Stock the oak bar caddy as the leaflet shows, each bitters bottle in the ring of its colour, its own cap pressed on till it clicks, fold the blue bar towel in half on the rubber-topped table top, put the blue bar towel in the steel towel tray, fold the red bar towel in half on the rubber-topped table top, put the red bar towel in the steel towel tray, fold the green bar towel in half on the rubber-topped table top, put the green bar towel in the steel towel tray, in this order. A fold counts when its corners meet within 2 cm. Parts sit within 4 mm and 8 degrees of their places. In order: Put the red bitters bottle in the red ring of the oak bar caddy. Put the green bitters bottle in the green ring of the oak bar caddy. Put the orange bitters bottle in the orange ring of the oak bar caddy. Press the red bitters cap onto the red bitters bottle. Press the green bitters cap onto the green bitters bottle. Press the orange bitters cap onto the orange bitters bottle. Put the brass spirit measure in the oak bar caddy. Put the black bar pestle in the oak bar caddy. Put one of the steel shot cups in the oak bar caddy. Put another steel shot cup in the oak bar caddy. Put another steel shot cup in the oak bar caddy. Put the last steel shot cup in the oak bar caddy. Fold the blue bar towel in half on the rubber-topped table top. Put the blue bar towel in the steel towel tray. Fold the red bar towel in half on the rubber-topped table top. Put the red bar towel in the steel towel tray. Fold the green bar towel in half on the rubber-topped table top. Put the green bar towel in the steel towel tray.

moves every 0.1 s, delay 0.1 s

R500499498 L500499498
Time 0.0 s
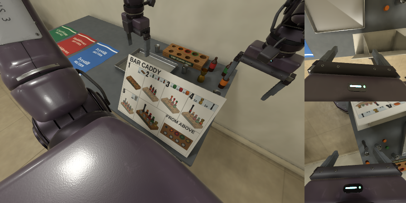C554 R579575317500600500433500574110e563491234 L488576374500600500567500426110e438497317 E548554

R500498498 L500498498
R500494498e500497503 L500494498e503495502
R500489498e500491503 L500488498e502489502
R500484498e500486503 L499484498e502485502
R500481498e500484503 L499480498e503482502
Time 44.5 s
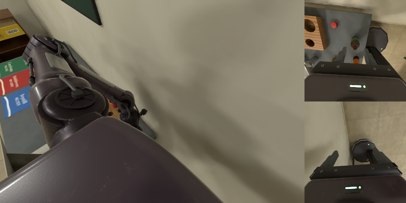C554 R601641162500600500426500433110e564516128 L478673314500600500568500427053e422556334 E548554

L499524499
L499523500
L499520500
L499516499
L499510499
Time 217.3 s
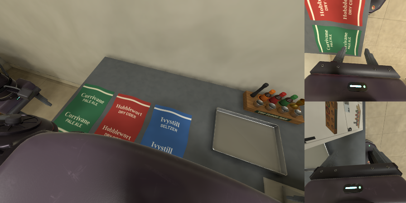C559 R623639225500600500473500404110e609514177 L393606294500600500474500404059e396503227 E516559

E441510
hold
hold
hold
hold
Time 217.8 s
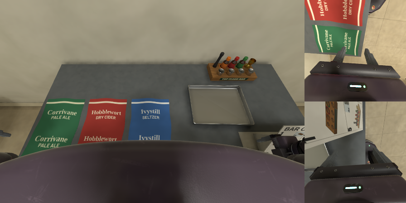C562 R620638258500600500499500400110e620514208 L381605263500600500500500400059e401503199 E500562

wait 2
R498500501 L501501502e496504500
R496500503500500500495 L503503504e492509500
R492501506 L506507508e486515501
R488502509500500500489 L509510511e482518504
R483503513 L512513516e479516511
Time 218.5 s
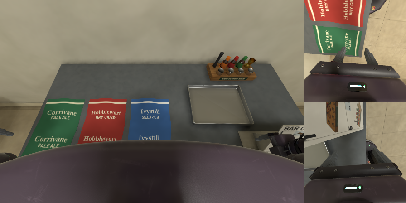C562 R618639260500600500499500400110e620515209 L382607265500600500500500400059e398506199 E500562

R479503515500501500486 L515516520e478513519
R476505519 L518520525500501500500e475516527
R473506523500500500491 L521522528e473519532
R470506525500500500500 L522523529
R469507527500501500494 L523524530
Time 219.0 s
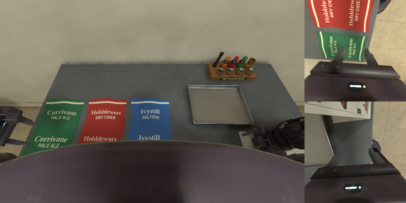C562 R606641269500600500498500400082e628523217 L391617277500600500499500400059e385516211 E500562

R470508528 L523525530
R471508528500500500495 L523524530500501500500
R471508528 L525524529
R472509529501500500496 L526524527
R472509528 L529524524
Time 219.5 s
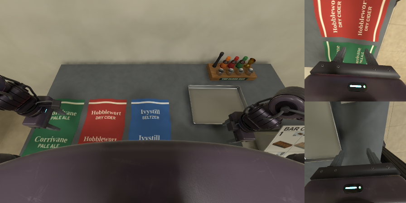C562 R590646285500600500498500400071e635544236 L404631294500600499498499400059e373536233 E500562

R471509527500500500495 L532524520501501500500
R470510525 L534523516
R467511522e484532540 L536522512e509538533
R464511517e482524541 L539520507e512528534
R463511512e480517540 L541518504e514523534
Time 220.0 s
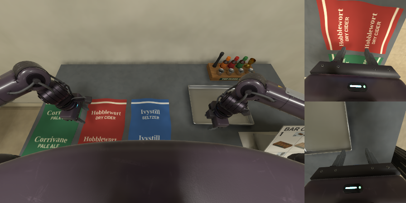C562 R573651299500600500498500400062e630565257 L422644305500600500498500400059e375561251 E500562

R461511506e478513538 L542518498e516521532
R460511502e477509537 L542517495e517517531
R460511497e475506536 L542516493e519512533
R460510494e473504535 L543515493e521508536
R460510493e470502534 L543515493e524505537
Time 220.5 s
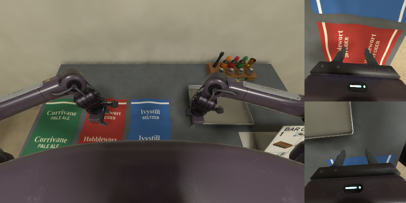C562 R552658303500600500498500400062e618572277 L445654304500600500498500400059e383571269 E500562

R461511492e468501533 L543516492e528503538
R463512492e467499531 L541516492e531500538
R467513492e467498527 L538516493e533498536
R476517494e473499519 L530519495e529500527
R485520496e481505510 L521522495e522507514
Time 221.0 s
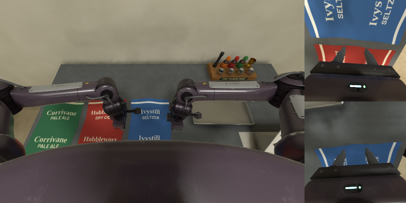C562 R531664299500600500498500400062e600572295 L468663300500600500498500400059e399572289 E500562

R492519497 L512521496
R496516497 L505519498
R499510498 L502513499
R500506500 L500507499
L500503499
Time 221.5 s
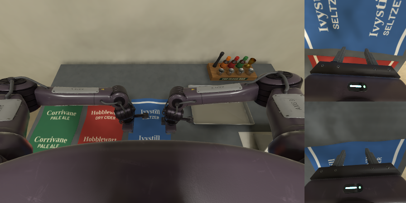C562 R526674298500600500498500400062e594575297 L474674299500600500498500400059e406576293 E500562

hold
hold
hold
R500501499 L500500499
R500503499 L500502500
R501506498 L500506500
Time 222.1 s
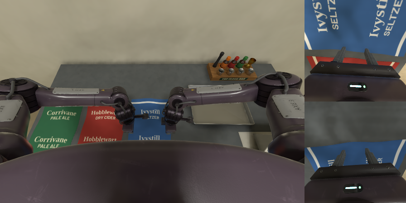C562 R526675298500600500498500400062e594576297 L474675299500600500498500400059e406577292 E500562

R501508498 L500508499
R501509498 L501509498
R501509498 L500509499
R500507498 L500506499
R500504499 L501503499
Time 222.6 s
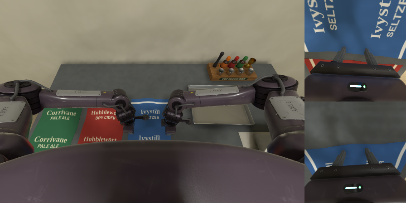C562 R527680298500600500498500400062e594578296 L474680300500600500498500400059e407579292 E500562

hold
L500500499
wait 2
R500500499 L500500499
R500501499 L500501499
R500502499 L500502499
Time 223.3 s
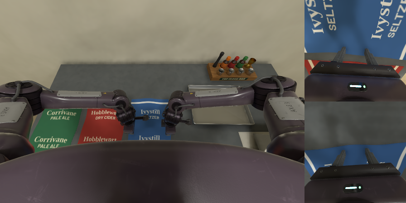C562 R527681298500600500498500400062e593579296 L474681299500600500498500400059e407579292 E500562

R500503499 L500502500
R500503499 L501502500
R501503499500500500497 L501502499
R501503499500500500504 L500502499500500500496
L501503499
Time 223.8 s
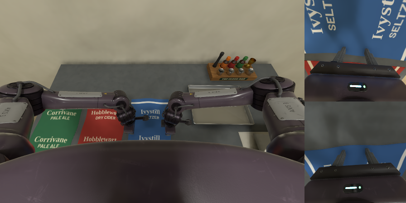C562 R527682298500600500498500400062e593579296 L474682300500600500498500400059e407580292 E500562

hold
R501502499 L501502499
L500501499
hold
hold
